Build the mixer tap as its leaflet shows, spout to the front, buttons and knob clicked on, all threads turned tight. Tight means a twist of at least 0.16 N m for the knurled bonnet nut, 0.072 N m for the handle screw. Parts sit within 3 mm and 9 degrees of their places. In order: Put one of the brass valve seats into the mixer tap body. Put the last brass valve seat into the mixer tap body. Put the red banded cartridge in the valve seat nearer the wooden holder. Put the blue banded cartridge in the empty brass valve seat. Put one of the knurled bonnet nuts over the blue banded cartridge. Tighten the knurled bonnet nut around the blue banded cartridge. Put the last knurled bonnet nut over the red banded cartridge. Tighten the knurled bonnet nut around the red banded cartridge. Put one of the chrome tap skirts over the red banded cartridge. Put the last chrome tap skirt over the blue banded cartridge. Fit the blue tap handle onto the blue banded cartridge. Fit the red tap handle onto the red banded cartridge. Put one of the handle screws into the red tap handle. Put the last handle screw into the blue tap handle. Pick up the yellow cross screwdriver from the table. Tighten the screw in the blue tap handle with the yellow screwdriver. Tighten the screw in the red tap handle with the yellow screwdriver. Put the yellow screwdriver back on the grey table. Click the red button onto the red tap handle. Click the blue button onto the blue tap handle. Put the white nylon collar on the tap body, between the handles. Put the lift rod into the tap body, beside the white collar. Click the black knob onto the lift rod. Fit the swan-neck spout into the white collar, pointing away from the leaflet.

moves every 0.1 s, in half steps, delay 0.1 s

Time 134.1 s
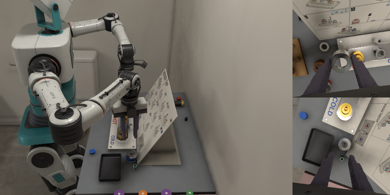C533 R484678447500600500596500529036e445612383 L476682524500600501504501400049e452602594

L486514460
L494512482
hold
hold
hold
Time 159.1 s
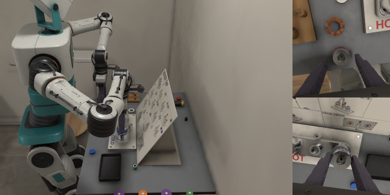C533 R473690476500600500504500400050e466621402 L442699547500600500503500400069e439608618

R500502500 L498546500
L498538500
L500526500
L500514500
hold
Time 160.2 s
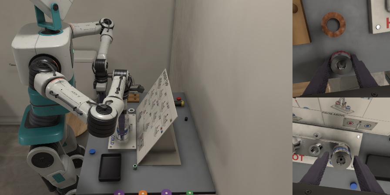C533 R473690476500600500504500400061e466621402 L441711547500600500503500400050e440615617

hold
L500500500500500500493
L500500500500500500504
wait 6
R500480500e502484498 L504484496
R500460500 L508468490
R500454500 L522454476
R500458496 L536448464
R508466482 L546444450
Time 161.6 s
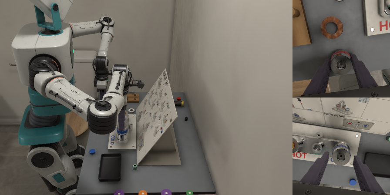C533 R473684476500600500504500400061e466618401 L444705545500600500503500400050e442612615

R516476466 L552444442
R524486450 L556444438
R528494442 L556446438e528470442
R524500452 L558450438
R516502466 L560456438
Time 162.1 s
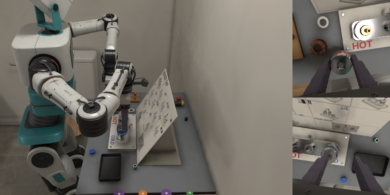C533 R478678466500600500504500400061e459615393 L458690529500600501503501400050e450604602

R510502482 L556468442
L546482448
L532502466
L518514482
L508512492
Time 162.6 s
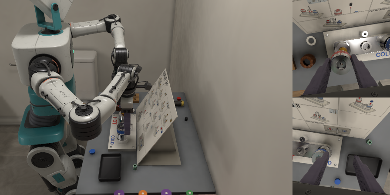C533 R481678462500600500504500400061e456615391 L471683515499600501503501400050e455602587

hold
hold
hold
L502512502
L504522502
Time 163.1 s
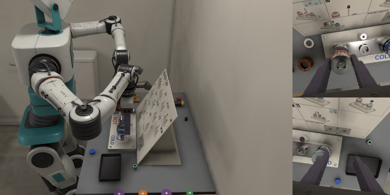C533 R481678462500600500504500400061e456615391 L472685514500600500503500400050e455603586

L502530500
L500532498
L500530500
L500524500
L500512500
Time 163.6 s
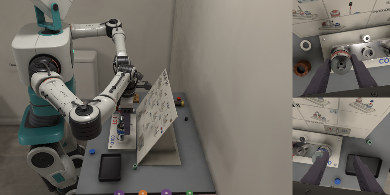C533 R481678462500600500504500400061e456615391 L472693514500600500503500400050e456607585

hold
hold
R500500500 L500502500500500500512
hold
hold
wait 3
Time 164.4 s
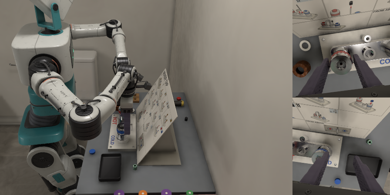C533 R480678462500600500504500400061e456615391 L472693514500600500503500400062e456608585

L500488500
L500468500
L500452502500498500500
L500448506500496500500
L506452518500482498500
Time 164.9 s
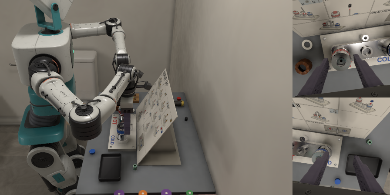C533 R480678462500600500504500400061e456615391 L472688514500600500504500400062e455605586

L512464540500462496500
L520474564502444494460e480470548
L524486582504430492500
L526496592506420492500
L526506596508418492500
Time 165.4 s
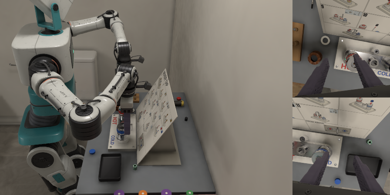C533 R480678462500600500504500400061e456615391 L476678527505600502543500410062e451597597

L524516596510420492500
L522524596510420494500
L522532596510422496500
L520542592510428496500
L516550580510438498500
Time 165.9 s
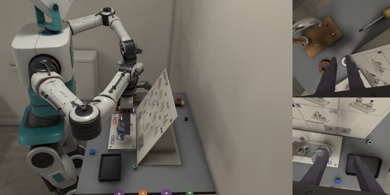C533 R480678462500600500504500400061e456615391 L483683554505599514594500465022e445598608

L510558566508452498500e496522512
L506556548504470500500
L504544528502486500500
L502528510
L500512502502498498500
